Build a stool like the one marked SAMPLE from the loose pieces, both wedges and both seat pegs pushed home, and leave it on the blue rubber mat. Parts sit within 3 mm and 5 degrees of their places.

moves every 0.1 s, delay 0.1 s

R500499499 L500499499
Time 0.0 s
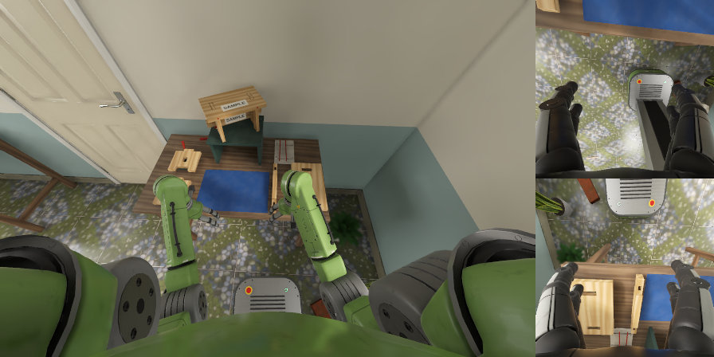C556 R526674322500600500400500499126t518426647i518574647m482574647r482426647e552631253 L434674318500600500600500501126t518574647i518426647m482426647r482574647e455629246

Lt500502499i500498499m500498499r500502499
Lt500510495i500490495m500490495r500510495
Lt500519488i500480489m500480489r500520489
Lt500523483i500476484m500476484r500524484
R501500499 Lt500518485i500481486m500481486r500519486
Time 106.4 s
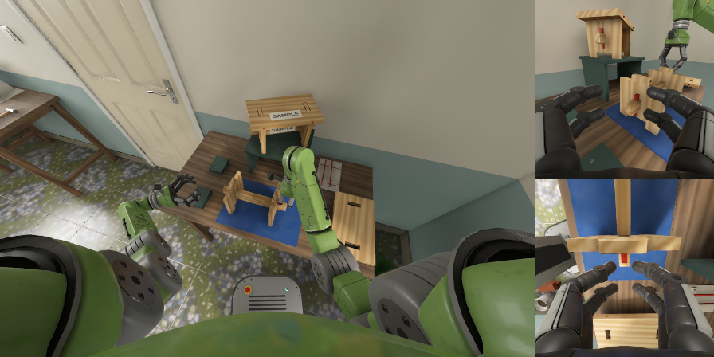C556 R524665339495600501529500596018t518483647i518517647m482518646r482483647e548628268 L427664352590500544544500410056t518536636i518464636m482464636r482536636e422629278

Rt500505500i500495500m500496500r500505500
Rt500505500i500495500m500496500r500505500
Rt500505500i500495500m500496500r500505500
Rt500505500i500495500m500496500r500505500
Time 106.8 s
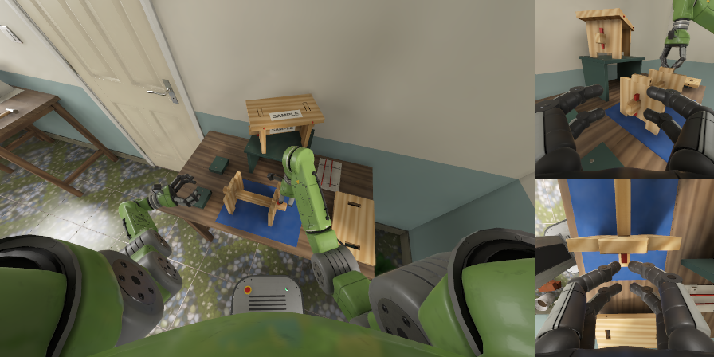C556 R524665339495600501529500596006t518489647i518511647m482513646r482489647e548628268 L427664352590500544544500410056t518536636i518464636m482464636r482536636e422629278

Rt500505500i500495500m500496500r500505500
Rt500505500i500495500m500496500r500505500
Rm500496500
Rm500495500
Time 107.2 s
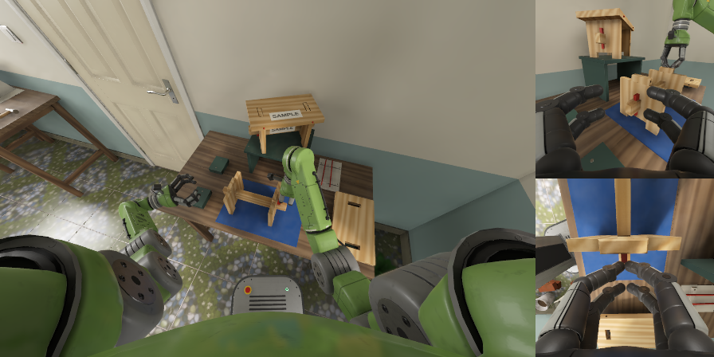C556 R524665339495600501529500596000t518494647i518507647m482509646r482494647e548628268 L427664352590500544544500410056t518536636i518464636m482464636r482536636e422629278

R501500499t500503499m500498500r500503499
R499503499t500505498i500493497m500496498r500506498
R498506500
R497508500r500505498
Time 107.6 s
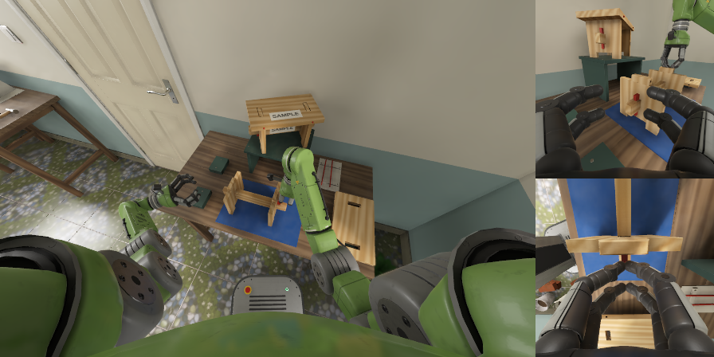C556 R524667339495600501529500596000t518495647i518507648m482508647r482495647e548629268 L427664352590500544544500410056t518536636i518464636m482464636r482536636e422629278

R498508500
R499508500
R500507500r500505498
R501509499t501515492i500478489m500480490r500520489
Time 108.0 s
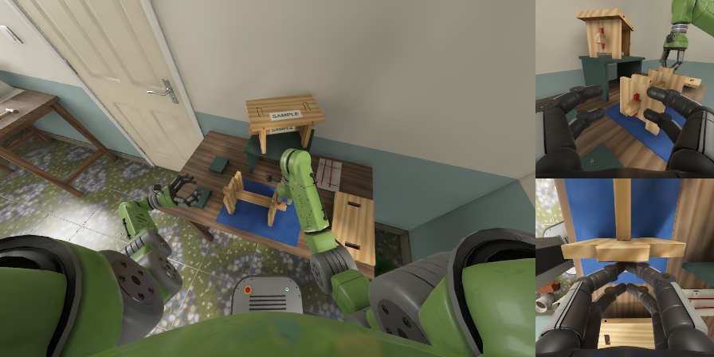C556 R523669340495600502529500596000t518495647i518507647m482508647r482496647e548630269 L427664352590500544544500410056t518536636i518464636m482464636r482536636e422630278

R501511498t501527483i500461473m500463475r500537473
R500514498t501533475i500453461m500456463r500544461
R500516498t500533476m500457464r500543462
R500517498m500457465
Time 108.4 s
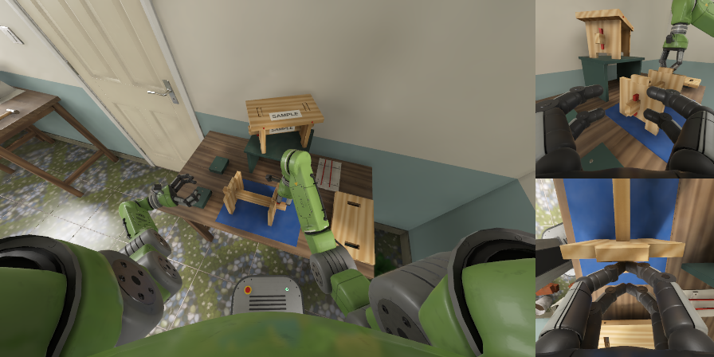C556 R522669341494600503529499596000t518496646i518507647m482506645r482497646e547631270 L427664353590500544544500410056t518536636i518464636m482464636r482536636e421629279

R501518498
R501516498
R502512497
R503508497
